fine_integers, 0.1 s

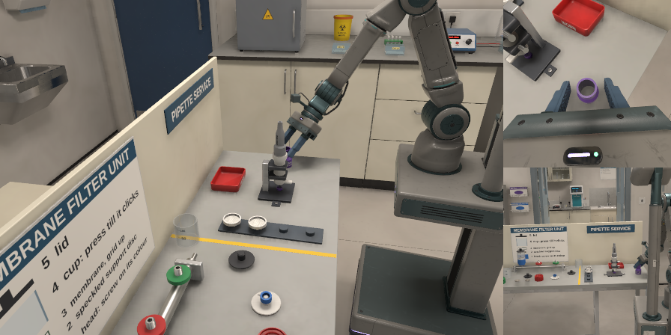R 521 168 58, 48 48 -73, 71 -71 0, 55. Camera 253 1236 612, 30 -82 -49, -95 -33 -3
52057,16756,5805,-24830,-10262,-9751,5522

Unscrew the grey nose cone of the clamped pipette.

52075,16978,8914,-25012,-10337,-9467,5522
